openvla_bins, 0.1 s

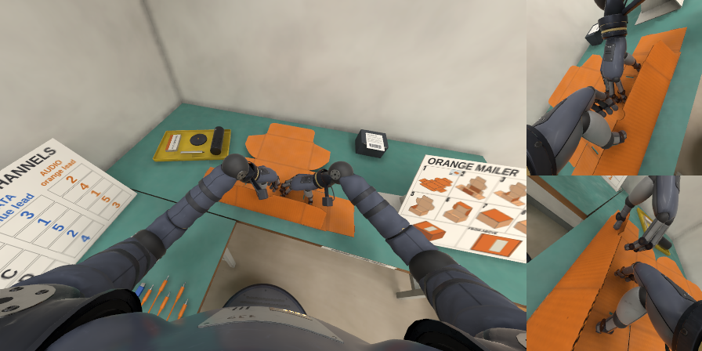R 134 91 714, -1 60 80, -94 -28 20, 96, tips 16 -10 123, 21 104 125, 4 109 125, -12 107 122, -28 104 102. L 16 62 659, -1 63 78, -81 45 -38, 42, tips 16 -17 125, 21 -74 125, 4 -74 125, -12 -75 122, -28 -77 109. Base. Head 5 52. Camera 631, 0 -62 -78

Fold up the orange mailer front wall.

128 128 128 128 128 128 228 128 128 128 128 128 128 128 128 128 128 128 128 128 128 128 127 121 118 128 128 128 108 128 128 128 128 127 128 128 127 128 128 128 128 128 127 128 128 128 128 128 128
